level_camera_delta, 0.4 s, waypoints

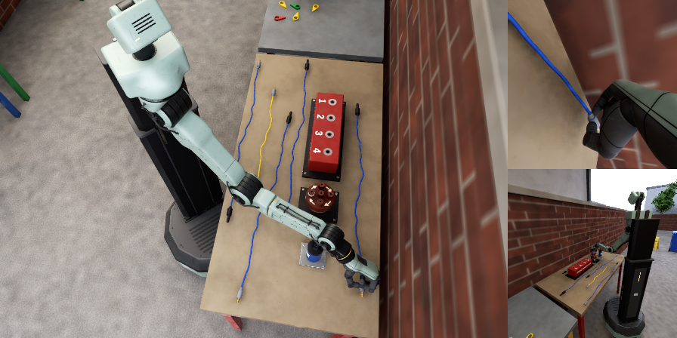R 307 1453 291, -2 81 -58, 99 -6 -11, 3, tips 22 39 128, 24 71 131, 8 52 82, -13 48 73. Base. Camera 2345, -5 88 48, 100 6 0

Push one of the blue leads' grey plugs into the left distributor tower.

R488442548524509487497t503522488i504478486m500501494r500502495 B500500500
